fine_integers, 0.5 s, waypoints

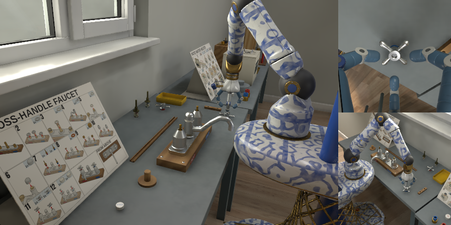R 321 -306 57, 0 0 -100, 16 -99 0, 54, tips 0 -35 136, 31 17 136, -30 17 136. Base. Camera 127 1008 556, 33 -86 -38, -93 -37 5
32117,-30642,5688,31301,2526,35,5390,0,-3461,13647,3069,1744,13593,-3048,1708,13633,0,0,0

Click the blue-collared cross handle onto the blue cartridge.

31968,-30611,4482,31262,2523,60,4127,0,-2661,13247,2269,1344,13293,-2348,1308,13233,8,6,0
